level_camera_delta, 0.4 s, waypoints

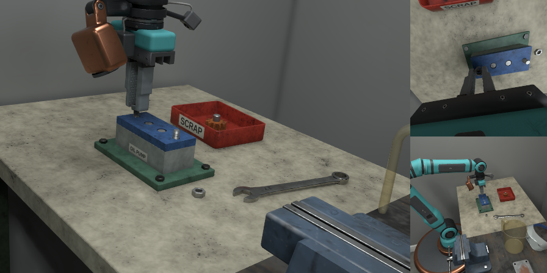R -82 252 800, 0 100 0, 68 0 -73, 16. Camera 339, 4 35 94, 99 -11 0

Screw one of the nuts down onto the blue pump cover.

R500508500500518500484
